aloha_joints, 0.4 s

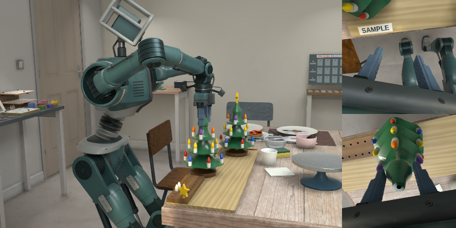R joints 117 26 -112 107 -69 75 71, 413 -76 229, 0 0 -100, -4 100 0, 48. L joints 100 51 -100 126 94 -84 55, 356 174 184, 0 0 -100, -33 -94 0, 55. Torso joints 371. Base. Camera 787 -1558 535, -32 93 -18, 95 32 -2
[1.750, 0.885, -1.750, 2.202, 1.644, -1.472, 0.966, 0.50, 2.039, 0.459, -1.958, 1.860, -1.206, 1.305, 1.232, 0.44, 0.371, 0.000, 0.000, 0.000]

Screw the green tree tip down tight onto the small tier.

[1.748, 0.885, -1.751, 2.202, 1.641, -1.470, 0.966, 0.50, 1.964, 0.482, -1.872, 1.858, -1.261, 1.371, 0.422, 0.44, 0.372, 0.000, 0.000, 0.000]
